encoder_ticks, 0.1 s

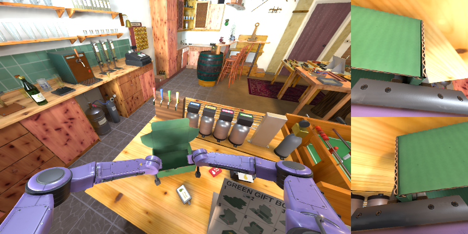R joints 57 52 92 104 -128 -67 87, 548 -211 51, 52 0 -86, 0 100 0, 13. L joints 78 20 67 90 -115 -71 110, 549 39 50, 48 0 -88, 0 100 0, 13. Torso joints 838. Base. Camera 136 -17 766, 77 -15 -63, -19 -98 0
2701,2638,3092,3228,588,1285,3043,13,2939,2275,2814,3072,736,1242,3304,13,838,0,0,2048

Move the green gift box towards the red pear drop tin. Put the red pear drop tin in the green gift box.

2687,2622,3085,3198,579,1306,3036,28,2918,2266,2803,3055,694,1264,3313,28,839,0,0,2048
